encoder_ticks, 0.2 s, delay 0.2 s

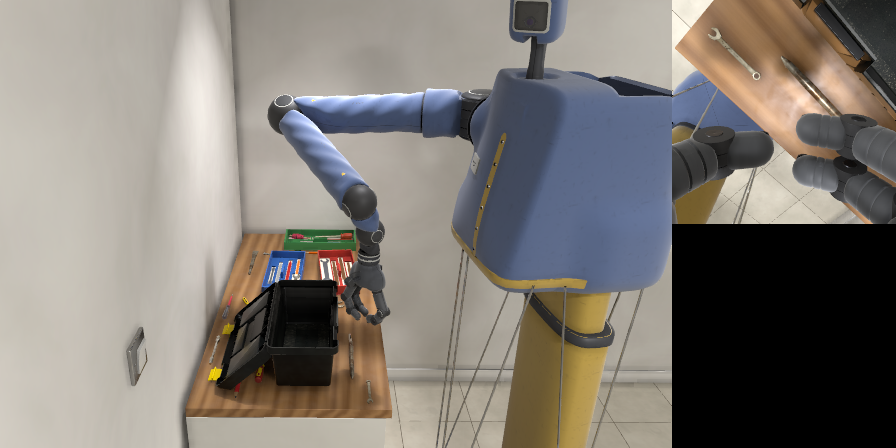R joints 89 24 -118 138 -70 -23 -104, 421 -72 181, 2 2 -100, 56 -83 0, 13, tips 0 -18 158, 15 17 160, -15 17 160. Torso joints 903. Base. Camera 718 1294 1061, -14 -91 -39, -99 15 1
3057,2323,704,3613,1249,1786,864,13,0,-18,158,15,17,160,-15,17,160,903,0,0,2048

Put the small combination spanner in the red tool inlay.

3049,2243,716,3592,1244,1805,571,14,0,-19,158,15,17,160,-15,17,160,903,0,0,2048
